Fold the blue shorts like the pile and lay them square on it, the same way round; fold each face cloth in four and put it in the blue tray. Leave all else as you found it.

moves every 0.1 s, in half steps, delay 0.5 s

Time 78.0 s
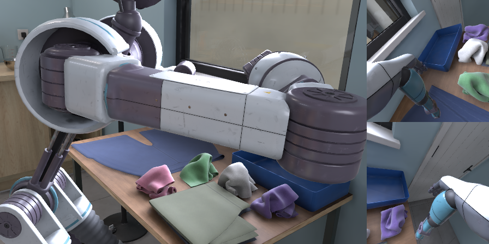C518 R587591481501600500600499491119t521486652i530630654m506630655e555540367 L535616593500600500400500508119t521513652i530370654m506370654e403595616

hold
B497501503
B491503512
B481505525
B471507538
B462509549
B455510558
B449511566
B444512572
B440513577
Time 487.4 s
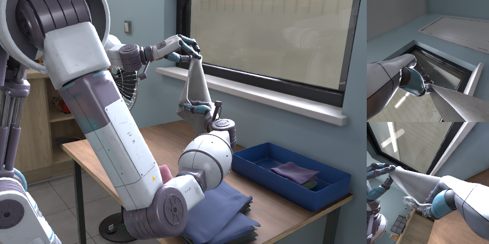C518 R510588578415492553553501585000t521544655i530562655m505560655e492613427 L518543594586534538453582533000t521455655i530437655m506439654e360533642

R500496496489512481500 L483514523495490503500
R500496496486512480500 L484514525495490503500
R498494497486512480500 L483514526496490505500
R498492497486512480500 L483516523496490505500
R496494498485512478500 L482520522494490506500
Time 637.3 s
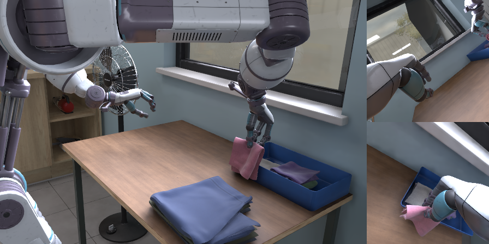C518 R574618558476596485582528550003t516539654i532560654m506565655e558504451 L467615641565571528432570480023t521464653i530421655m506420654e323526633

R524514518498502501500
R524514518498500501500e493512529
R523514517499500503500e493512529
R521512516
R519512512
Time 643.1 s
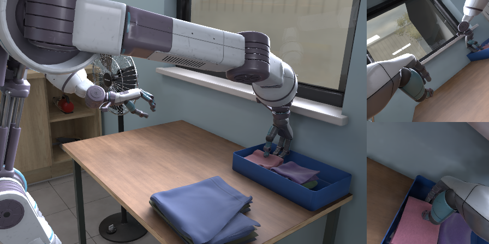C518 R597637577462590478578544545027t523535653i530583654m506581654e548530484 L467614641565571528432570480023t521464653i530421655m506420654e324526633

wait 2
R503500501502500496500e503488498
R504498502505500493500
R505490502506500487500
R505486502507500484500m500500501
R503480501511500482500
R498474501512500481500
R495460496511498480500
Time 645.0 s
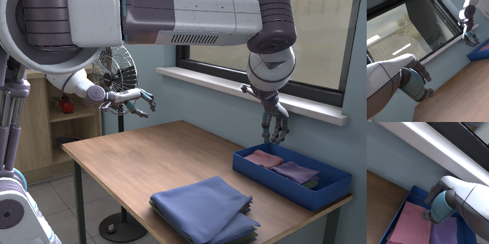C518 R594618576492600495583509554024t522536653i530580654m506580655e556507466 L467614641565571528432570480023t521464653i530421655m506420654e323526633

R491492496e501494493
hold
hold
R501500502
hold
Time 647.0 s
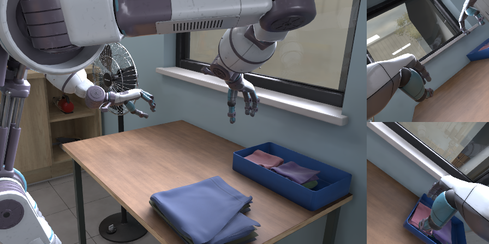C518 R560593571508599508571488570084t521506653i530610654m506610654e558493445 L467614641565571528432570480023t521464653i530421655m506420654e323526633

R443482500503488498500i500504499e500498500
R445484501503488498500i500503499e499496503
R450486501503490498500e498496504
R454490501502492499500
R464492502502494499500
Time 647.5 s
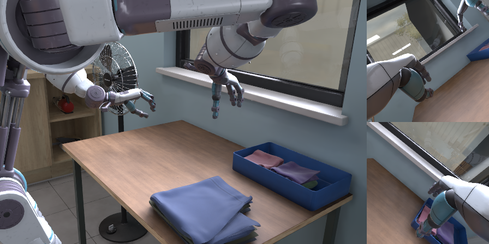C518 R545587570510599513563483576118t521489653i530626654m506628654e558491443 L467615641565571528432570480023t521464653i530421655m506420654e324526633

R478498501502496499500
R491500500
hold
hold
R500500500
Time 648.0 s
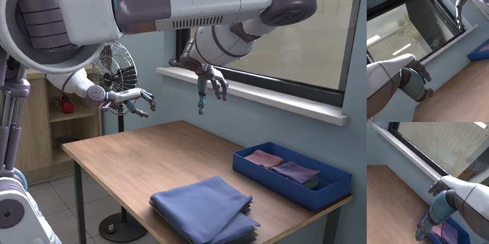C518 R532583571512598517556480580119t521486651i530629653m506630654e557490443 L467614641565571528432570480023t521464653i530421655m506420654e324525633

hold
hold
hold
hold
hold
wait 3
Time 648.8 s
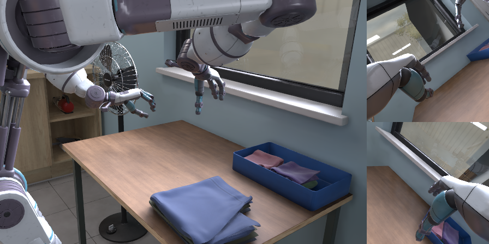C518 R530583571512598517555479581119t521486651i530629653m506630654e557491444 L467614641565571528432570480023t521464653i530421655m506420654e324525633

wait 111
L496484498t500503500i500497500m500497500
L492466493t500507500i500493500m500493500
L485448490t500510500i500490500m500490500
L481438488t500511500i500489500m500489500
L483432487t500511500i500489500m500489500
L483434487t500511500i500490500m500490500
R500500500 L485444490499502498500t500511500i500490500m500490500
L489458493t500511500i500489500m500490500
L495478496t500511500i500489500m500489500
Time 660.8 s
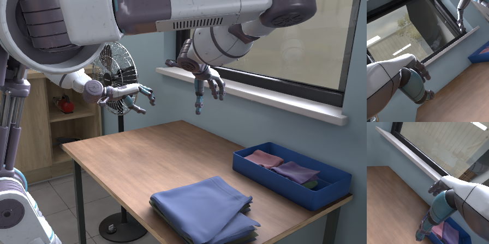C518 R530583571512598517555479581119t521486651i530629653m506630654e557491444 L465606639565571528432570480040t521472653i530412655m506412654e320522631

L499492498500500500500t500511500i500489500m500489500
L500500500t500511500i500490500m500489500
Lt500511500i500490500m500489500
Lt500511500i500492500m500490500
Lt500510499i500491500m500490500
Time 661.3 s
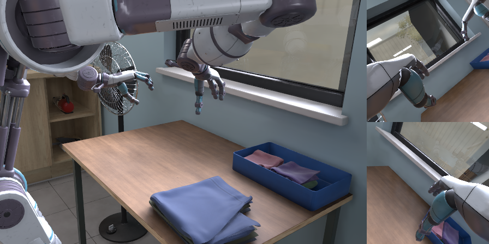C518 R530583571512598517555479581119t521486651i530629653m506630654e557491444 L461592636565571527432570480074t521489653i530394655m506395654e311512627

Lt501508498i500493499m500491500
Li500495499
Li500497499
Lt500501500
hold
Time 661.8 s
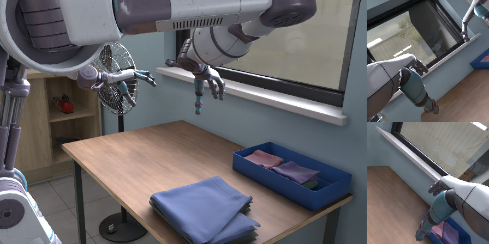C518 R530583571512598517555479581119t521486651i530629653m506630654e557491444 L461592636565571527432570480110t521508653i530377655m505377655e311512627

hold
hold
hold
hold
hold
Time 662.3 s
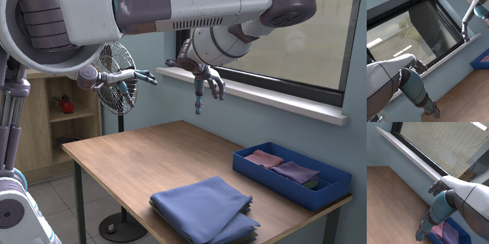C518 R530583571512598517555479581119t521486651i530629653m506630654e557491444 L461592636565571527432570480119t522514652i530370653m505370655e311512627

hold
hold
hold
hold
hold
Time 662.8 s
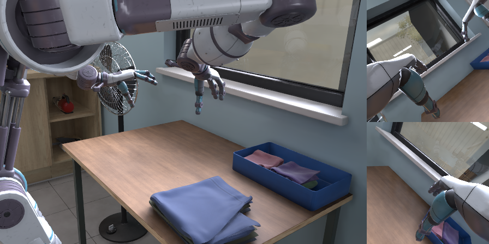C518 R530583571512598517555479581119t521486651i530629653m506630654e557491444 L461592636565571527432570480119t522514652i530370653m505370655e311512627

hold
hold
hold
hold
hold
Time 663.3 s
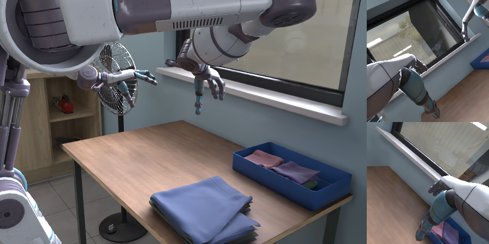C518 R530583571512598517555479581119t521486651i530629653m506630654e557491444 L461592636565571527432570480119t522514652i530370653m505370655e311512627

done
